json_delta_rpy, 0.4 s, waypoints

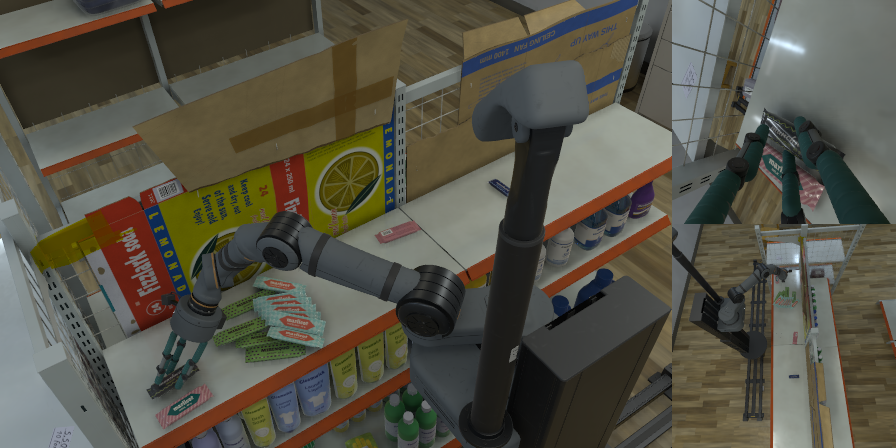R 497 593 41, -5 61 -79, 90 -31 -30, 38. Base. Camera -406 589 1227, 65 -33 -69, -52 -85 -7

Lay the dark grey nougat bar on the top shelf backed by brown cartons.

{"arm": {"position": {"x": 0.0, "y": -52.2, "z": 51.9}, "rotation": {"roll": -0.3, "pitch": 0.0, "yaw": -6.3}, "grip": 0.29}, "base": {"forward": 0.0, "left": 0.2, "turn_left": 0.0}}
